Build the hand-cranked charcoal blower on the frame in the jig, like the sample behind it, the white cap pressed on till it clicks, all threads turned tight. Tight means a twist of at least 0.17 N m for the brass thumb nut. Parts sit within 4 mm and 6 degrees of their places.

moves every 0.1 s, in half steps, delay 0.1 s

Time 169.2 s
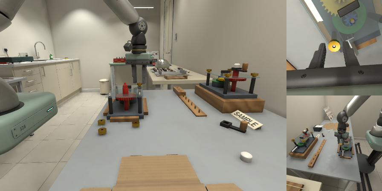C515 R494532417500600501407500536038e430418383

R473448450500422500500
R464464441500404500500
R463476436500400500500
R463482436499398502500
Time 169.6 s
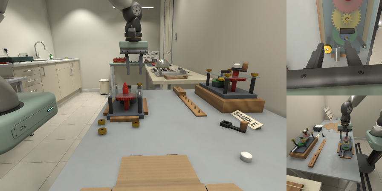C515 R489521406500600500402500482040e423411371

R464486437499396502500
R463490436500396500500
R463496436500396500500
R464504437500396500500
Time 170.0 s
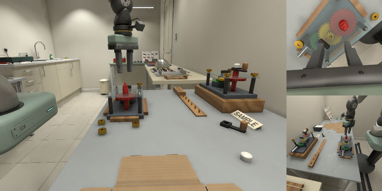C515 R480518392500600500444500417040e415405359

R464512437499396502500
R463518436497396501500
R463528436498398499500
R463542438500400500500
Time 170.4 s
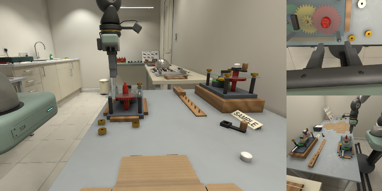C515 R472520378500600500520500402040e408403352

R470564447500414500500
R476582457499430502500
R483588470499450502500
R489584482500470500500
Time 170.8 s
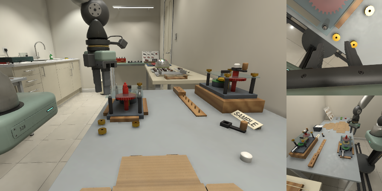C515 R465534366500600500576500435040e411404351

R493566492500484500500
R497544496
R501520498499498497500
R500506500
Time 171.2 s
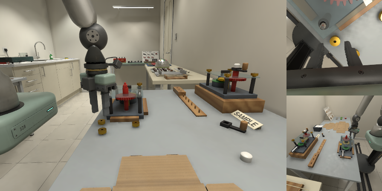C515 R463548363499600500585501447040e426408353

R497500501500500500500
R500500500
R501502498500502500500
R501514498500508500500
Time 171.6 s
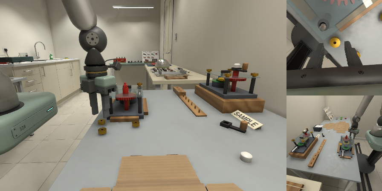C515 R463549363500600500585500447040e426409354

R498528499500514500500
R498532499500510500500
R498530499500504500500
R500518500
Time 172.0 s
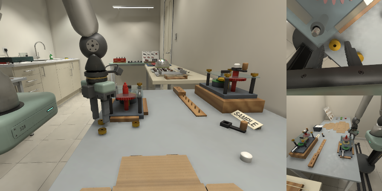C515 R463554363500600500581500442040e431411355

hold
hold
R500500500500500500460
hold
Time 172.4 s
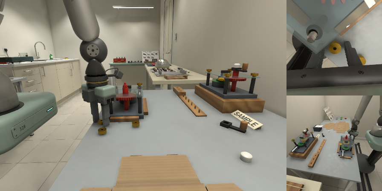C515 R463557363500600500581500441040e434412356

hold
hold
hold
hold
R500482500
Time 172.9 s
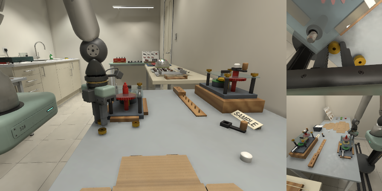C515 R463557363500600500581500441022e434412356

R500462500500498500500
R501438503500482500500
R505420507500462500500
R507410513500440500500
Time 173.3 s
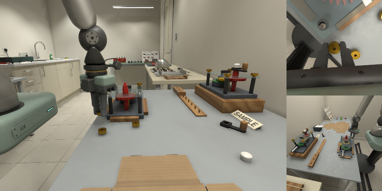C515 R463546363500600500586500450022e425408353

R508412518500420500500
R509432521499408502500
R509456521500402500500
R512476520500400500500
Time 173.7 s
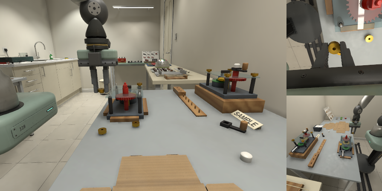C515 R465529367500600500599500510022e409403349

R509488521500400500500
R509496521502398501500
R509500521502400501500
R511506522500400500500
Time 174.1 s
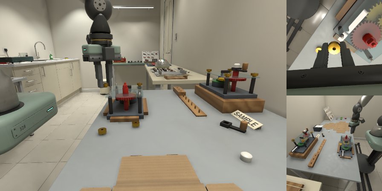C515 R467527372500600500564500577022e408403349

R509512521501404498500
R506518515501428498500
R504520509500456500500
R503516504500478500500
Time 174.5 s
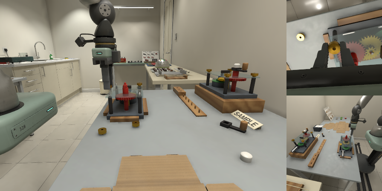C515 R469530376500600500507500600022e413404350

hold
hold
hold
R500504500
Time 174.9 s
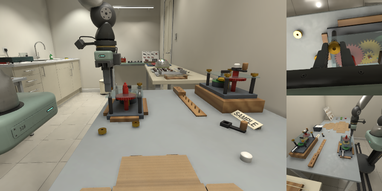C515 R469531376500600500501500600022e415405350

R500510500
R502514501
R502512501
R500510500
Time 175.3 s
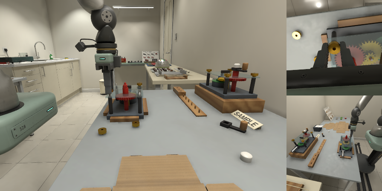C515 R469533376500600500501500600022e417405350

R500512500
hold
hold
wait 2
R500504500500548500504
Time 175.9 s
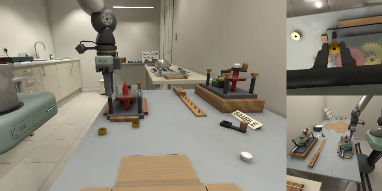C515 R469535376500600500501500600022e418406350

R500504500500596500500
R500504500500612500500
R500504500500614500500
R500504500500614500500
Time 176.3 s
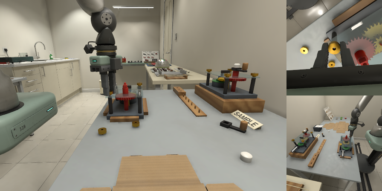C515 R469535376500600500555500583022e418405352

R500504500500616500500
R500504500500616500500
R500504500500614500500
R502504501500614500500
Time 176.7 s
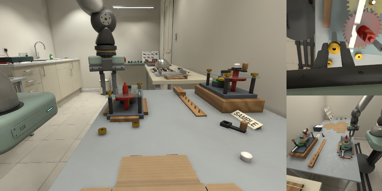C515 R469535376500600500599500512022e417405354

R502504501500614500500e498500520
R502504501500614500500
R502502501500614500500
R502502501500616500500
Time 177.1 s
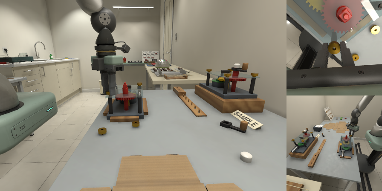C515 R469535376500600500574500432022e416405357

R502502501500614500500
R502502501500614500500
R502502501500616500500
R502502501500616500500
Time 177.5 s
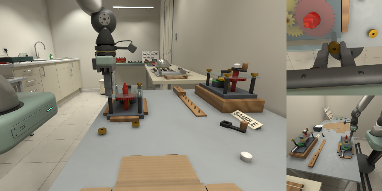C515 R469535376500600500496500400022e415405360

R502502501500614500500
R502502501500614500500
R502502501500614500500
R502502501500614500500
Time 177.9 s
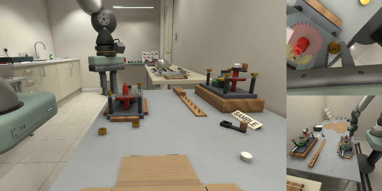C515 R469535376500600500421500439022e414406362

R502502501500614500500
R503502499500616500500e493504526
R501502498500616500500
R500502500498614499500
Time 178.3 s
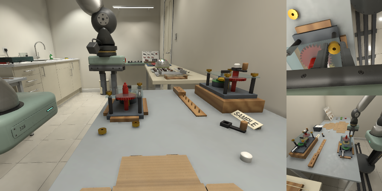C515 R469535376500600500402499521022e413406366

R500502500498606499500
R500502500500566500500
R500502500500524500500
hold
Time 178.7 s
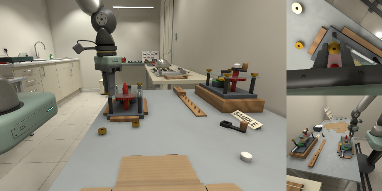C515 R469535376500600500439500580022e411407370

hold
R500502500500450500511
R500502500500400500500
R500500500500384500500
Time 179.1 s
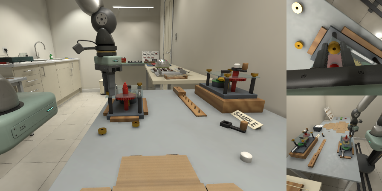C515 R469535376500600500429500571034e412407369

R500498500500384500500
R500500500500384500500
R500500500500384500500
R500500500500384500500
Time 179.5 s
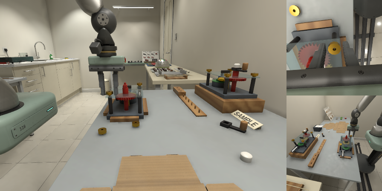C515 R469535376500600500401500489033e413406365

R500500500500384500500
R500500500500382500500
R500500500500382500500
R500500500499384502500
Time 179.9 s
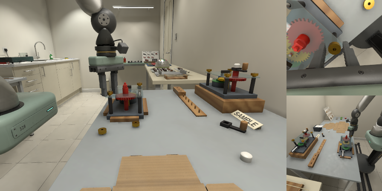C515 R469535376500600500447500415033e414406361

R500500500499384502500
R500500500502384501500
R501500498502384501500
R500500500500384500500
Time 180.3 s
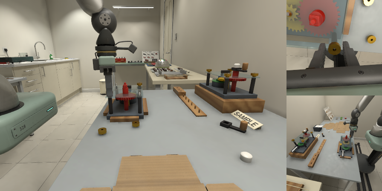C515 R469535376500600500532500405033e416405358

R500500500500382500500
R500500500500382500500
R500500500500384500500
R500500500500384500500
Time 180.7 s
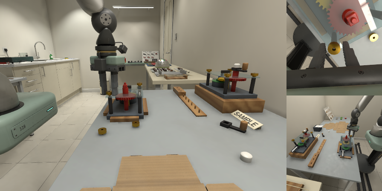C515 R469535376500600500594500467033e417405356

R500500500500384500500
R500500500500384500500
R500500500500382500500
R500500500502384501500e501500494
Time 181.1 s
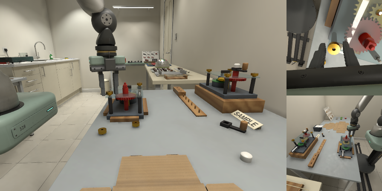C515 R469535376500600500585500553033e418405353

R500500500502400501483
R500500500500482500500
R500500500500570500500
R502500501500610500500
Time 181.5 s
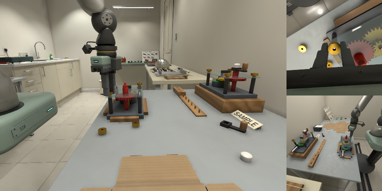C515 R469535376499600500543500590024e418406352

R502500501498618499500
R502500501498618499492
R502500501500616500500
R500500500500616500500
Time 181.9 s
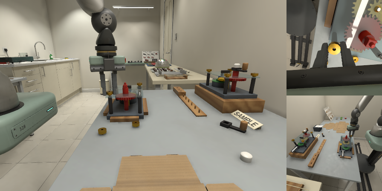C515 R469535376500600500597500525024e417406355

R500500500500618500500
R500500500500618500500
R500500500500618500500
R500500500500616500500
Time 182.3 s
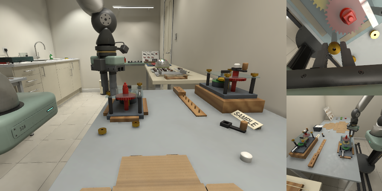C515 R469535376500600500580500440024e416406357

R500500500498616499500
R500500500500616500500
R500500500500616500500
R500500500500618500500e495500520
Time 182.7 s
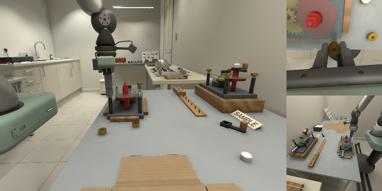C515 R469535376500600500503500400024e415406359

R500500500500618500500
R500500500500616500500
R500500500500616500500
R500500500500616500500
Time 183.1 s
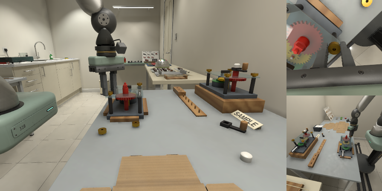C515 R469535376500600500424500435023e414406363

R502500501500616500500
R502500501500618500500
R502500501500618500500
R502500501500616500500
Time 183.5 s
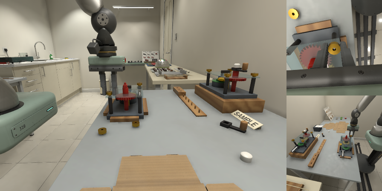C515 R469535376500600500402500519023e413406366

R502500501500608500500
R502500501500568500500
R502500501500524500500
hold
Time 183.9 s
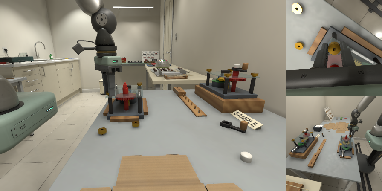C515 R469535376500600500440500580023e412407370

hold
R502500501500448500510
R502500501500398500500
R500500500500382500500
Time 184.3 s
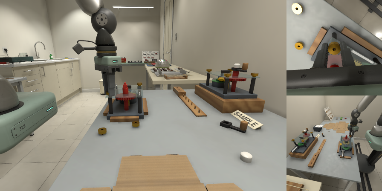C515 R469535376500600500430500571028e412406369

R498500499500382500500
R500500500500384500500
R502500501500384500500
R500500500502384501500
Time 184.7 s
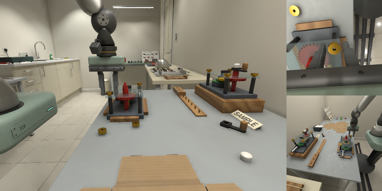C515 R469535376500600500401500489033e414406365

R500500500502382501500
R500500500500384500500
R500500500500384500500
R500500500500382500500
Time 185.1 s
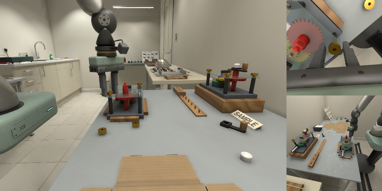C515 R469535376500600500446500416033e415405361

R500500500500384500500
R498500499500384500500
R500500500500382500500e501500494
R500500500500384500500
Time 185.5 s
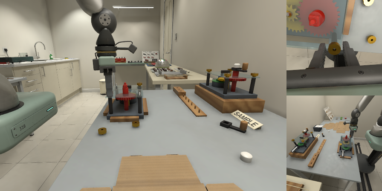C515 R469535376500600500532500405033e416405358

R500500500500384500500
R501500498500382500500
R500500500500384500500
R500500500500384500500
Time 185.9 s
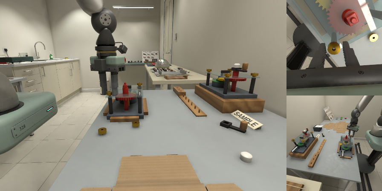C515 R469535376500600500594500467033e417405356

R500500500500382500500
R500500500500384500500
R500500500500384500500
R500500500500384500500
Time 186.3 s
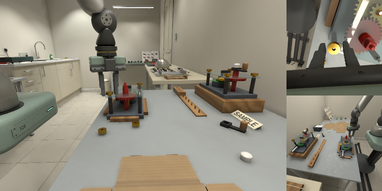C515 R469535376500600500585500553033e418405353

R500500500500400500483
R500500500500482500500
R500500500500570500500
R500500500500610500500
